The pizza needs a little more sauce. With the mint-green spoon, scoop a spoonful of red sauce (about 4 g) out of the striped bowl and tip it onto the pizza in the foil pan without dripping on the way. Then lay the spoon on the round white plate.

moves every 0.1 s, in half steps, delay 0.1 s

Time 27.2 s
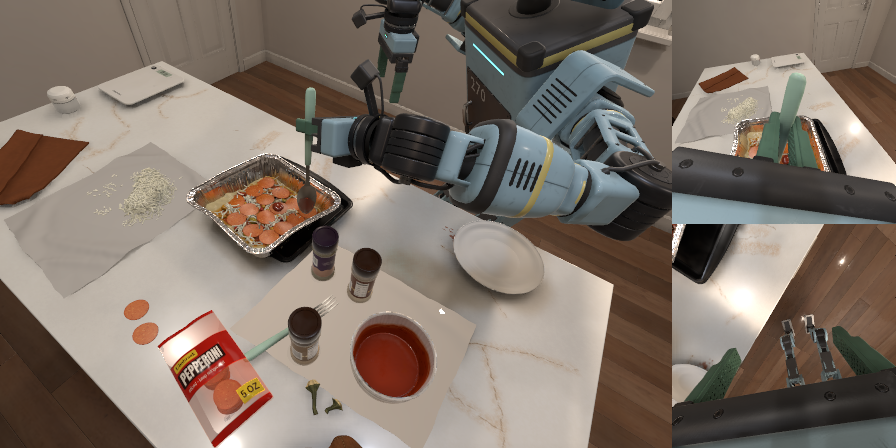C549 R538597442500600500482500598110e540555518 L494579370431533565573528563011e606574334

L546502405498488489500
L546502405500488488500
L547500406500488488500
L547502406500488488500
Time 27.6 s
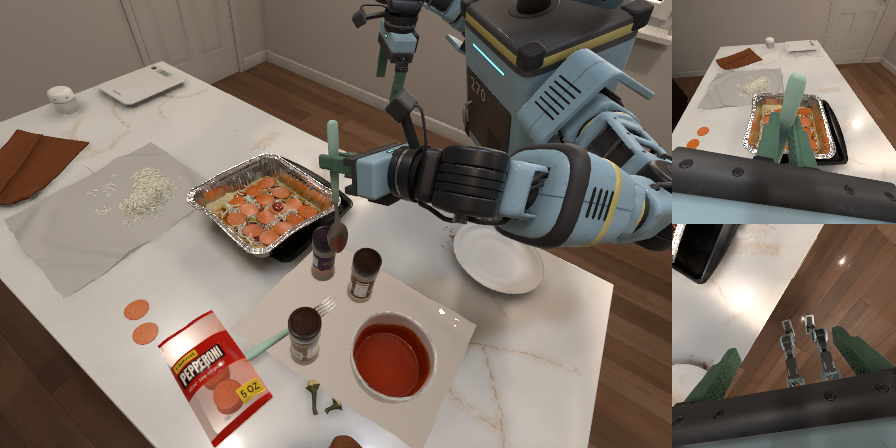C549 R538597442500600500482500598110e540555518 L504580349429539558569523569011e616574331

L545504406500488488500
L545506406500488488500
L544514408498488489500
L533544425498488489500
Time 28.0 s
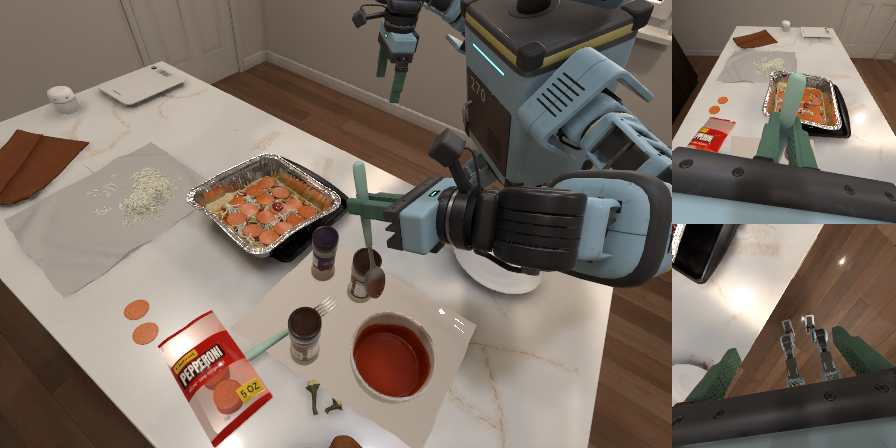C549 R538597442500600500482500598110e540555518 L514581328427546551564517575011e622574329

L518576446497488488500
L505596464495490489500
L498600478496492490500
L495594489498494494500
